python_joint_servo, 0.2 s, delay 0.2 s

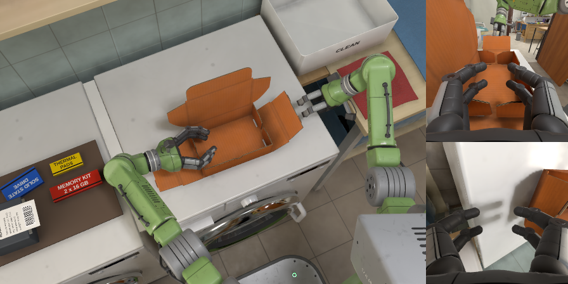R joints 25 -3 63 41 78 -126 -65, 548 -267 44, 20 50 -84, -7 87 49, 54, tips 18 -35 135, 18 35 135, -18 35 135, -18 -35 134. L joints 14 16 34 31 124 -130 34, 552 67 83, -3 -98 -18, -100 3 -2, 35, tips 18 26 146, 18 -26 146, -18 -26 147, -18 26 147. Torso joints 718. Base. Camera 117 247 1274, 34 -15 -93, -40 -91 0
right.servo_j([0.434, -0.049, 1.094, 0.721, 1.355, -2.204, -1.128])
right.gripper.move(0.054)
right.move_thumb(0.018, -0.035, 0.135)
right.move_index(0.018, 0.035, 0.135)
right.move_middle(-0.018, 0.035, 0.135)
right.move_ring(-0.018, -0.035, 0.134)
left.servo_j([0.240, 0.277, 0.590, 0.547, 2.170, -2.269, 0.598])
left.gripper.move(0.035)
left.move_thumb(0.018, 0.026, 0.146)
left.move_index(0.018, -0.026, 0.146)
left.move_middle(-0.018, -0.026, 0.147)
left.move_ring(-0.018, 0.026, 0.147)
torso.move(0.718)
base.move(0.000, 0.000, 0.000)

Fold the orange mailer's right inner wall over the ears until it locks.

right.servo_j([0.434, -0.030, 1.081, 0.682, 1.427, -2.201, -1.133])
right.move_index(0.018, 0.034, 0.135)
left.servo_j([0.240, 0.296, 0.563, 0.521, 2.178, -2.275, 0.588])
left.gripper.move(0.036)
left.move_index(0.018, -0.027, 0.146)
left.move_middle(-0.018, -0.029, 0.147)
left.move_ring(-0.018, 0.025, 0.147)
